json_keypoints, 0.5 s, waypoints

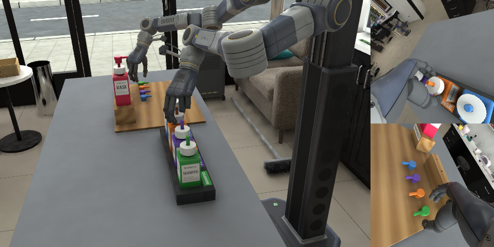R 495 -526 57, 0 0 -100, 74 68 0, 53, tips 15 13 124, 24 81 125, 6 81 125, -10 40 66, -22 39 59. L 468 99 150, 0 1 -100, -66 -75 -1, 49, tips 15 -15 124, 24 -79 125, 7 -79 126, -10 -40 66, -22 -39 60. Base. Camera 683 1043 627, -22 -86 -46, -96 26 -3
{"right": {"points": [494.5, -526.3, 177.4, 467.8, -550.9, 57.3, 521.7, -501.4, 57.5], "thumb": [15.2, 12.7, 124.3], "index": [23.9, 80.8, 125.1], "middle": [6.4, 80.9, 125.2], "ring": [-9.8, 39.9, 66.3], "little": [-21.6, 39.1, 59.2]}, "left": {"points": [467.6, 98.3, 270.1, 445.3, 73.1, 149.8, 491.0, 124.8, 150.3], "thumb": [15.3, -15.0, 124.4], "index": [24.1, -78.8, 125.0], "middle": [6.9, -79.0, 125.8], "ring": [-9.8, -39.9, 66.4], "little": [-21.7, -38.7, 59.6]}, "base": [0.0, 0.0, 0.000]}

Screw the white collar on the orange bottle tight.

{"right": {"points": [494.5, -526.1, 177.4, 467.8, -550.6, 57.3, 521.7, -501.1, 57.5], "thumb": [15.3, 12.8, 124.3], "index": [23.9, 80.5, 125.1], "ring": [-9.8, 39.9, 65.7], "little": [-21.4, 39.0, 59.2]}, "left": {"points": [469.2, 99.3, 270.1, 449.0, 80.1, 150.1, 489.4, 118.5, 150.1], "thumb": [15.4, -21.9, 124.4], "index": [24.1, -72.1, 125.1], "middle": [6.0, -71.3, 124.9], "ring": [-9.8, -39.8, 66.4], "little": [-21.5, -38.7, 59.6]}}
